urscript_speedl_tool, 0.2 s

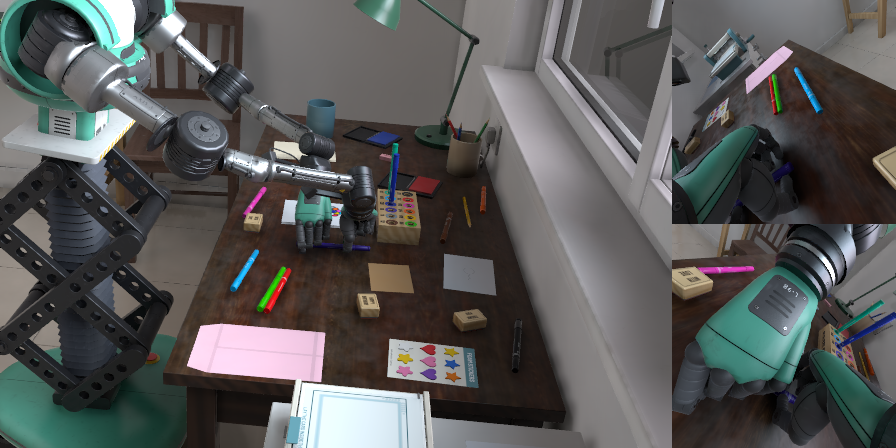R 85 779 1454, 0 100 1, 6 -1 100, 2, tips 18 34 107, 19 56 108, 7 45 63, -10 43 56, -22 42 51. L -9 782 1446, 1 100 2, 1 -2 100, 14, tips 17 -26 106, 17 -67 107, 7 -44 74, -10 -40 66, -22 -39 60. Base. Camera 780, 3 44 90, 100 -8 0

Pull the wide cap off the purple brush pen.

speedl(in_tool([0.000, 0.000, 0.000, 0.00, 0.00, 0.00]), a=5) # right
rq_move(254) # right
set_thumb([0.000, 0.000, 0.000]) # right
set_index([0.000, 0.000, 0.000]) # right
set_middle([0.000, 0.000, 0.000]) # right
set_ring([0.000, 0.000, 0.000]) # right
set_little([0.000, 0.000, 0.000]) # right
speedl(in_tool([0.000, -0.001, 0.011, 0.00, 0.00, 0.00]), a=5) # left
rq_move(216) # left
set_thumb([0.000, 0.000, 0.000]) # left
set_index([0.000, 0.000, 0.000]) # left
set_middle([0.000, 0.000, 0.000]) # left
set_ring([0.000, 0.000, 0.000]) # left
set_little([0.000, 0.000, 0.000]) # left
set_base([0.000, 0.000, 0.00])
